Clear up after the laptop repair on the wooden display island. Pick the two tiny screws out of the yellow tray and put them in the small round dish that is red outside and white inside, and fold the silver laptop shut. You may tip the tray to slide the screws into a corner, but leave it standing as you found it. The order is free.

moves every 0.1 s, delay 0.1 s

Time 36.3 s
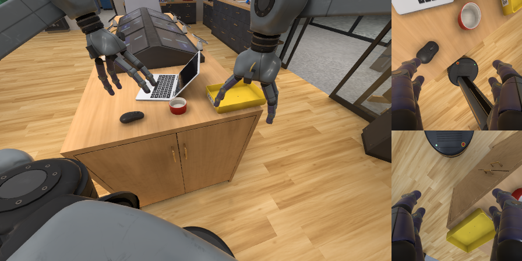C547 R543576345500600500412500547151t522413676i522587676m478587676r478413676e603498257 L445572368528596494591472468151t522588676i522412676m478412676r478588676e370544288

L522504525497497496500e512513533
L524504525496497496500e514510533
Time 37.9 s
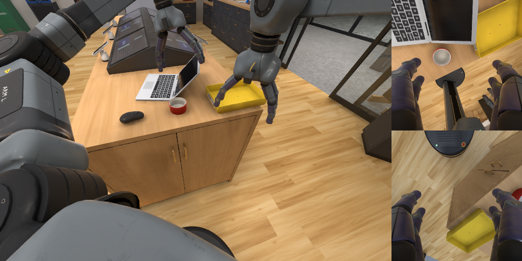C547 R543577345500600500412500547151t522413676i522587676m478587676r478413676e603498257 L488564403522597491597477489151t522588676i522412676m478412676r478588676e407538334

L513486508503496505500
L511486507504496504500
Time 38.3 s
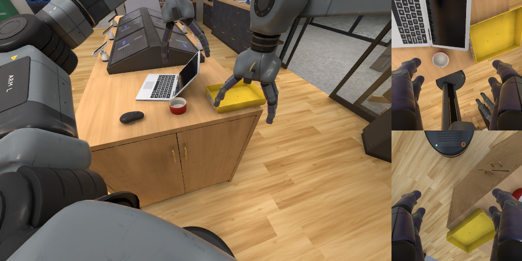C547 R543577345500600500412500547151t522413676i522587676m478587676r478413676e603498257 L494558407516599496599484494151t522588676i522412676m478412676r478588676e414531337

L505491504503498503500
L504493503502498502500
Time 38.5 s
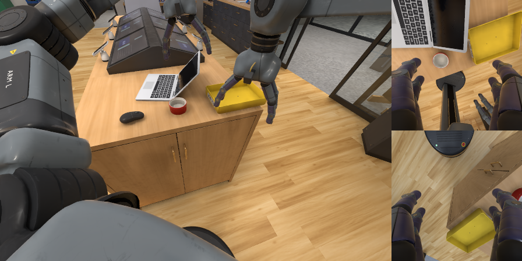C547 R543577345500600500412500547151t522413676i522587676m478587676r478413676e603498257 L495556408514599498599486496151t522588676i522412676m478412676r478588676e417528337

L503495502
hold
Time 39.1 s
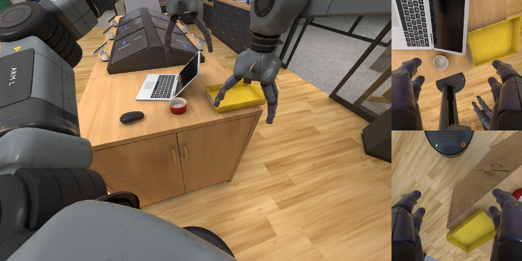C547 R543577345500600500412500547151t522413676i522587676m478587676r478413676e603498258 L496555411513599499599487497151t522586676i522415676m478415676r478585676e420527338

L506512518t500490500i500511500m500511500r500489500
L505511518t500494500i500511500m500511500r500489500
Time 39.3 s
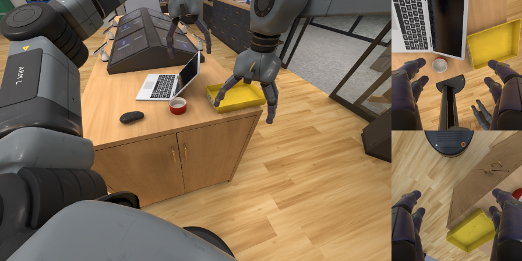C547 R543577345500600500412500547151t522413676i522587676m478587676r478413676e603498257 L497558415512599499599488497133t522576676i522424676m478424676r478576676e423527340

L504510517t500495500i500511500m500511500r500489500
L505510517t500495500i500511500m500511500r500489500
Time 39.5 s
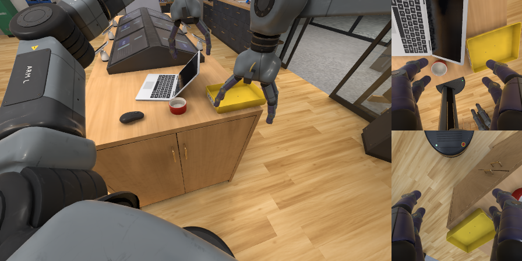C547 R543577345500600500412500547151t522413676i522587676m478587676r478413676e603498257 L499560419512599499599488497123t522572676i522430676m478430676r478570676e426527341

L505510518t500493500i500511500m500511500r500489500
L506511518501500501500t500492500i500511500m500511500r500489500
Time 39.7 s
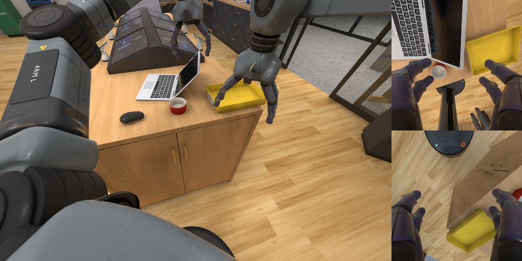C547 R543577345500600500412500547151t522413676i522587676m478587676r478413676e603498257 L500562423513599499599487497113t522569676i522437676m478437676r478563676e429528342

R500500500 L506511518t500492500i500511500m500511500r500489500
L505511517t500491500i500512500m500512500r500488500
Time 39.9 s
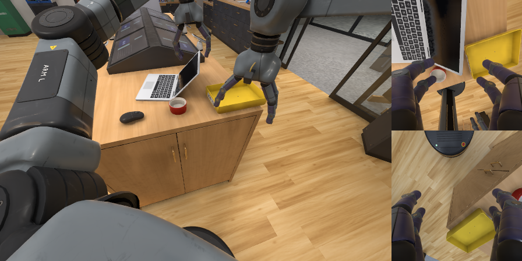C547 R543577345500600500412500547151t522413676i522587676m478587676r478413676e603498257 L501565427512599499599488497101t522564676i522444676m478444676r478556676e433528344

L505510517t500491500i500512496m500512496r500488496
L505510518t500491500i500512490m500512490r500488490
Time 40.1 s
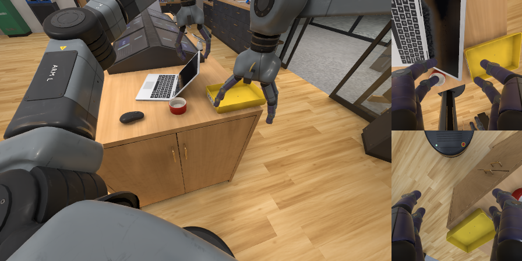C547 R543577345500600500412500547151t522413676i522587676m478587676r478413676e603498257 L502567431512599499599488497089t522558676i522450676m478450676r478550676e438529345

L505511518t500491500i500505495m500505495r500495495
L505510517t500490498i500503493m500503493r500497493
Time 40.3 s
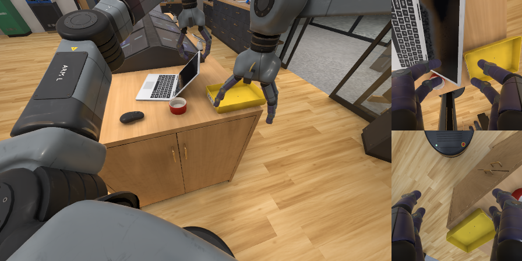C547 R543577345500600500412500547151t522413676i522587676m478587676r478413676e603498257 L503569435512599499599488497074t522553676i522459670m478459670r478541670e443530346

L505509514t500489490
L503505508t500497500i500506497m500506497r500494497
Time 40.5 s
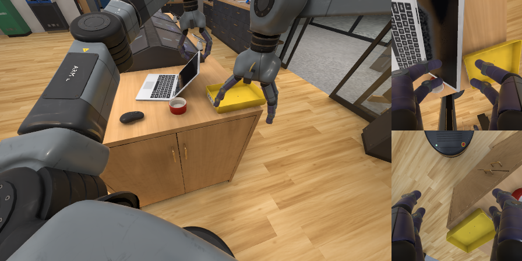C547 R543577345500600500412500547151t522413676i522587676m478587676r478413676e603498257 L504572438512599499599488497067t522546675i522460668m478460668r478540668e448531347

Lt500488500i500518494m500518494r500482494
Lt500497495i500499500m500499500r500501500
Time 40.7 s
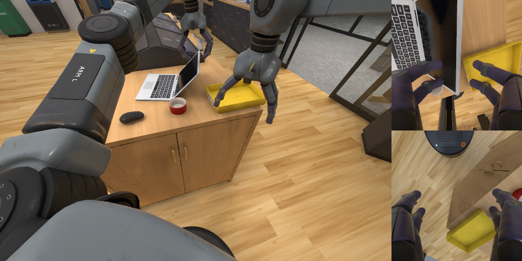C547 R543577345500600500412500547151t522413676i522587676m478587676r478413676e602498257 L505573440512599499599488497062t522543672i522462666m478462666r478538666e452532347

L499499500t500492496i500505499m500505499r500495499
L500501501t500489494i500510497m500510497r500490497
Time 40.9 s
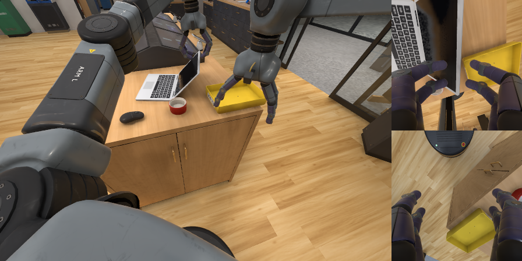C547 R543577345500600500412500547151t522413676i522587676m478587676r478413676e603498257 L505573440512599500599488497049t522537670i522468664m478468664r478532664e452532347

L500513501t500502497i500494501m500494501r500506501
L500526501
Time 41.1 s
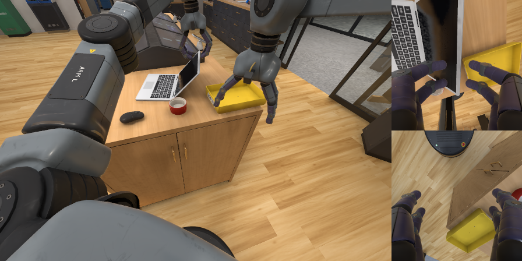C547 R543577345500600500412500547151t522413676i522587676m478587676r478413676e603498257 L505573440512599500599488497038t522531668i522473663m478473663r478527663e452532347

L496532501500499501500
L493531501500499503500
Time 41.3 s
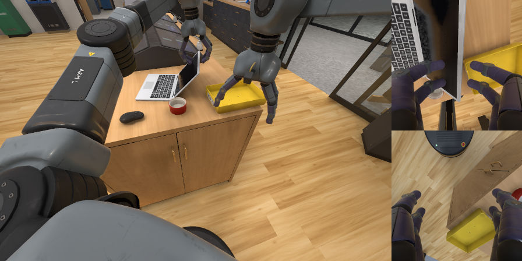C547 R543577345500600500412500547151t522413676i522587676m478587676r478413676e603498257 L504580440511599500599489497054t522537666i522464665m478464665r478536665e450534348

L486523501501500507500
L480512500501500509500t500501500
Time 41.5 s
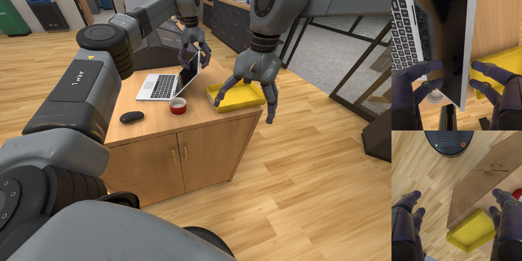C547 R543577345500600500412500547151t522413676i522587676m478587676r478413676e603498257 L502587440508600500600492497058t522538665i522461665m478461665r478539665e448537348

L477496500500500507500e495492497
L476485500
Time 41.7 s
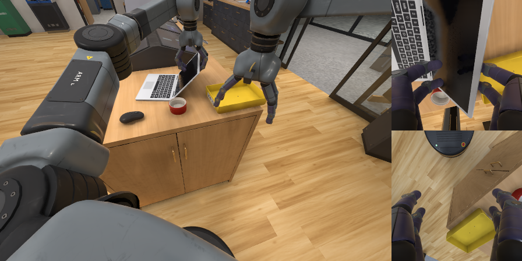C547 R543577345500600500412500547151t522413676i522587676m478587676r478413676e602498257 L497589441501600500600499497059t522539666i522461665m478461665r478539665e446537348

L473480501
L470480501
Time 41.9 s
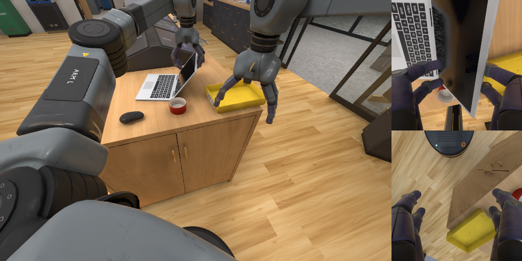C547 R543577345500600500412500547151t522413676i522587676m478587676r478413676e602498257 L492585441500600500600500497061t522541666i522461665m478461665r478540666e444535347

L468481501t500498499r500498499
L467483501t500497499
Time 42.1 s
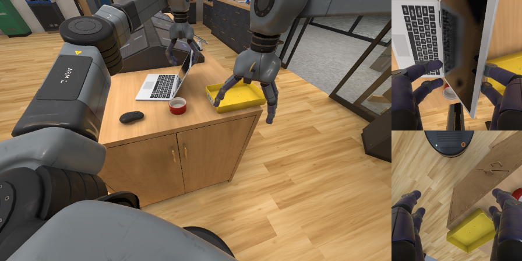C547 R543577345500600500412500547151t522413676i522587676m478587676r478413676e603498257 L486581441500600500600500497061t522541666i522461665m478461665r478541666e441533347

L464486501r500497499
L462489501t500497499
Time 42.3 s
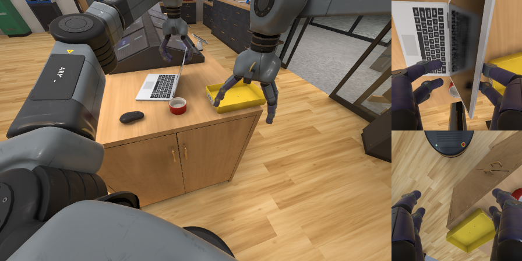C547 R543577345500600500412500547151t522413676i522587676m478587676r478413676e603498257 L478577441500600500600500497060t522540665i522461665m478461665r478541666e438532346

L460491501
L458495501
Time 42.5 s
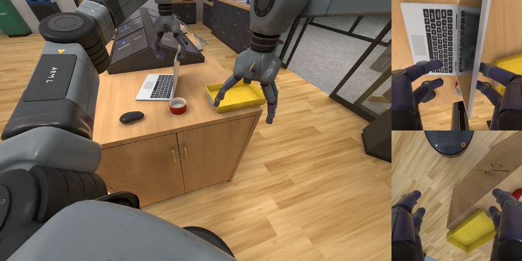C547 R543577345500600500412500547151t522413676i522587676m478587676r478413676e602498257 L470575442500600500600500497060t522540665i522461665m478461665r478540665e434531345

L456500501t500497500r500497500
L455504501
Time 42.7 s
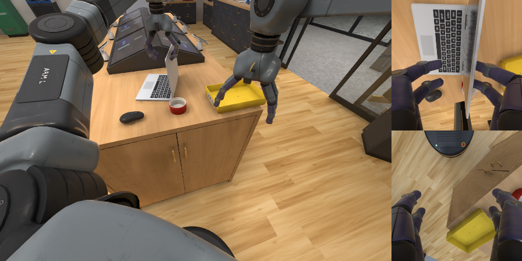C547 R543577345500600500412500547151t522413676i522587676m478587676r478413676e603498257 L461574442500600500600500497059t522540665i522461665m478461665r478540665e429531343

L454510501
L455515501r500498499
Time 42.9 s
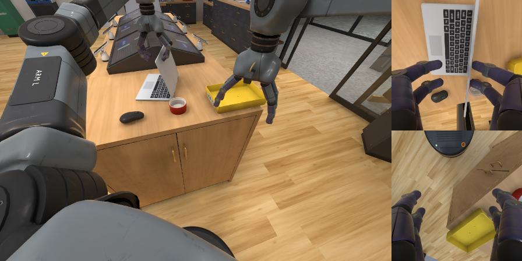C547 R543577345500600500412500547151t522413676i522587676m478587676r478413676e603498257 L451576442500600500600500497058t522538666i522461665m478461665r478539665e425532342

L458521501
L461526501
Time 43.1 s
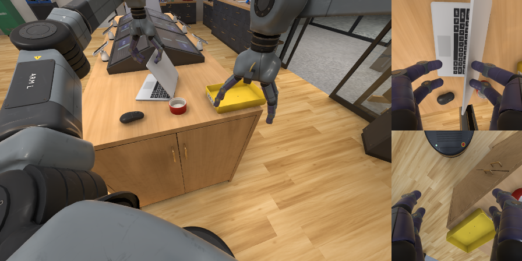C547 R543577345500600500412500547151t522413676i522587676m478587676r478413676e603498257 L441580442500600500600500497058t522538665i522461665m478461665r478538665e420534341

L464531501
L467534500t500500499
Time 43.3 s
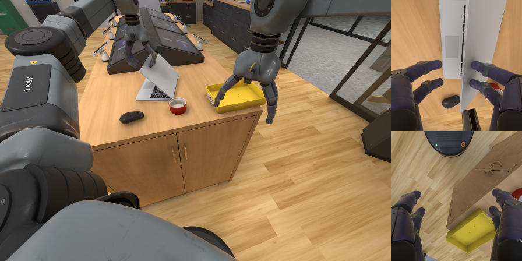C547 R543577345500600500412500547151t522413676i522587676m478587676r478413676e603498257 L433586443500600500600500497057t522537665i522461665m478461665r478538665e416536340

L472537500t500501500r500500501
L477539500t500502500
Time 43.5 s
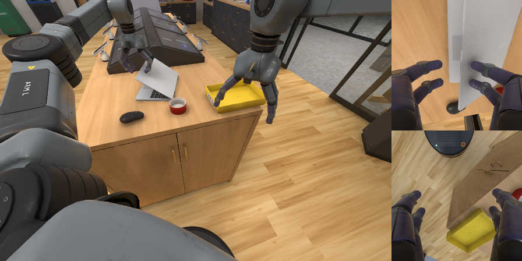C547 R543577345500600500412500547151t522413676i522587676m478587676r478413676e603498257 L426594443500600500600500497057t522537665i522461665m478461665r478538665e413540338

L482540501
L487538501r500501500e494509497
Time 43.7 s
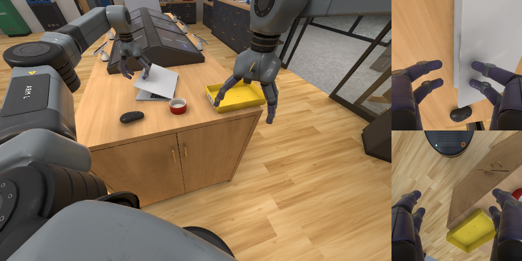C547 R543577345500600500412500547151t522413676i522587676m478587676r478413676e603498257 L421603443500600500600500497058t522538665i522461665m478461665r478538665e410543338

L492531500e495508498
L495523500e496507497
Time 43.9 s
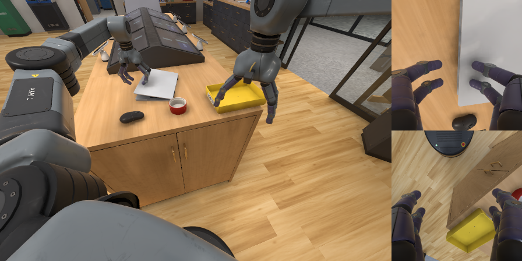C547 R543577345500600500412500547151t522413676i522587676m478587676r478413676e603498257 L418611443500600500600500497059t522539665i522461665m478461665r478539665e409545337

L497517500
L498512500
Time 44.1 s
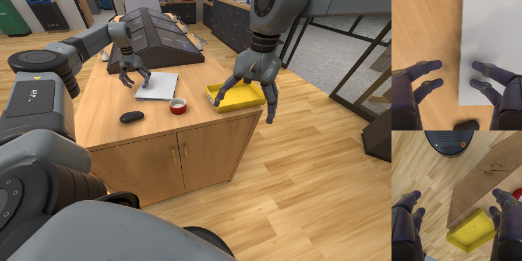C547 R543577345500600500412500547151t522413676i522587676m478587676r478413676e603498257 L417615443500600500600500497059t522539665i522461665m478461665r478539665e409547337

L499507500
Lt500501501
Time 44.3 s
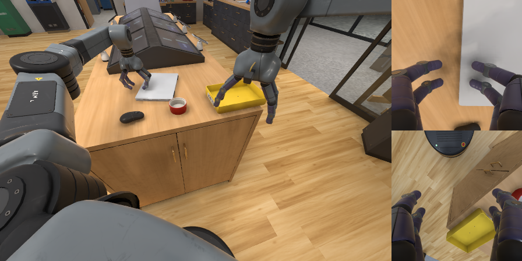C547 R543576345500600500412500547151t522413676i522587676m478587676r478413676e603498258 L417617443500600500600500497058t522538665i522461665m478461665r478539665e409548337

hold
L499504500r500501501
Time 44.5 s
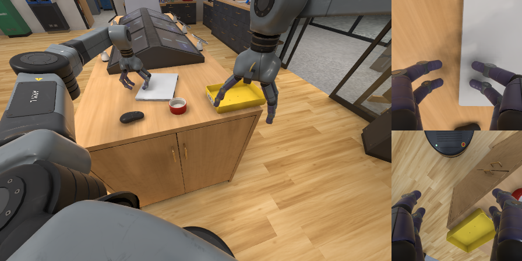C547 R543577345500600500412500547151t522413676i522587676m478587676r478413676e602498258 L417617443501600500600499497058t522538665i522461665m478461665r478538665e408548337

L499502500t500499498i500504493m500504493r500496493
L502491499t500489491i500512490m500512490r500488491
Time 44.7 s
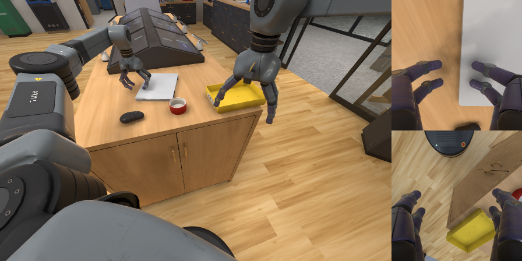C547 R543577345500600500412500547151t522413676i522587676m478587676r478413676e603498258 L417617443501600500600499497058t522539665i522461665m478461665r478539665e408548337

L506477498
L516466496i500510496m500510496r500490497
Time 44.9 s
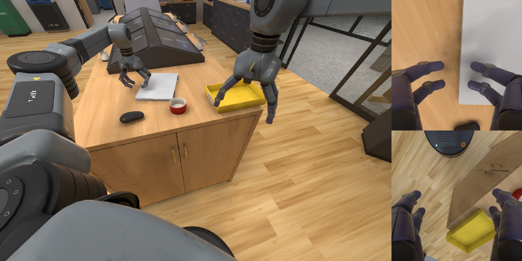C547 R543577345500600500412500547151t522413676i522587676m478587676r478413676e603498257 L418614442500600500600500497045t522532659i522468658m478468658r478531658e408547336

L527465493i500510499m500510499r500489499
L539476490t500498500i500510500m500510500r500495500
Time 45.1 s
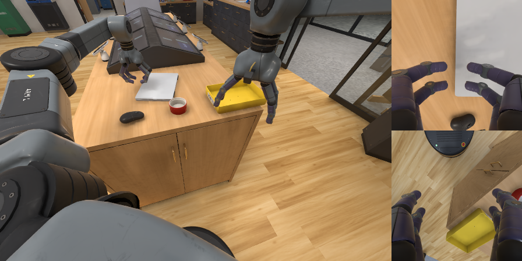C547 R543576345500600500412500547151t522413676i522587676m478587676r478413676e603498257 L422607442500600501600500497035t522528656i522474656m478474656r478526656e408545336

L547490488t500498500i500505500m500505500r500495500
L550498488500499500500t500497500i500504500m500504500r500496500
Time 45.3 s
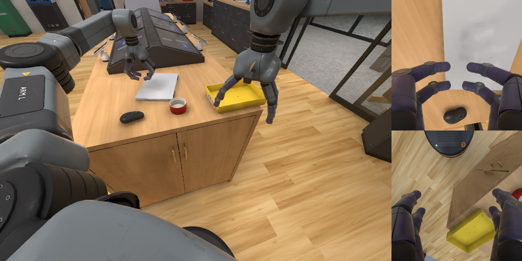C547 R543576345500600500412500547151t522413676i522587676m478587676r478413676e603498258 L431602440500600501600500497028t522527656i522480656m478480656r478521656e407543336

L551499488t500493500
L552499487t500494500
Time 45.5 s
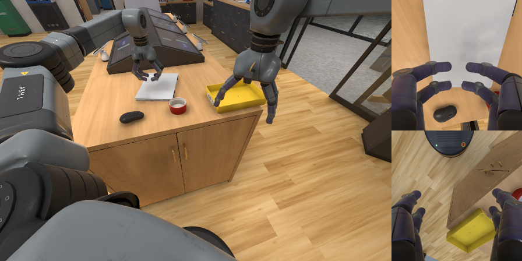C547 R543577345500600500412500547151t522413676i522587676m478587676r478413676e603498257 L442602437500600501600501498025t522525656i522481656m478481656r478519656e408542336

L551499487499499500500t500495500e512494506
L551500487t500498499i500505498m500505498r500495498
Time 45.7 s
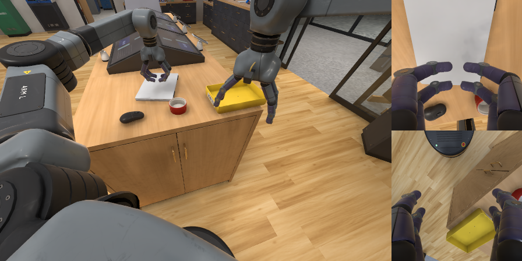C547 R543576345500600500412500547151t522413676i522587676m478587676r478413676e603498257 L454602434499600501600501498019t522520656i522482656m478482656r478518656e409542337

L551500487t500492495i500515492m500515492r500485492
L551500487t500498499i500503499m500503499r500497499
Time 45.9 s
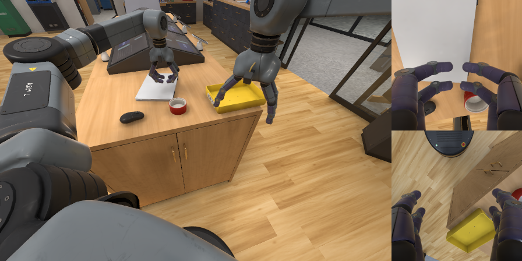C547 R543577345500600500412500547151t522413676i522587676m478587676r478413676e603498258 L465603431499600501600501499015t522519655i522484655m478484655r478515655e412541338

L551499488500499499500t500500501i500495502m500495502r500505502
L551500487
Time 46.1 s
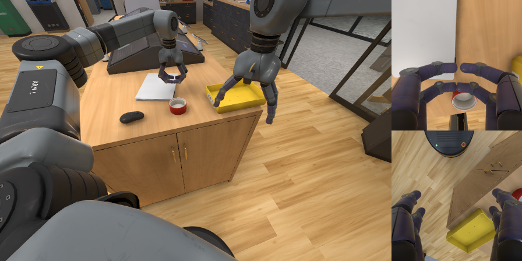C547 R543577345500600500412500547151t522413676i522587676m478587676r478413676e603498257 L476602428499600501600501499006t522515653i522490652m478490652r478510652e416540340

L551500487t500501502e522495508
L551500488i500498501m500498501r500502501e525494508
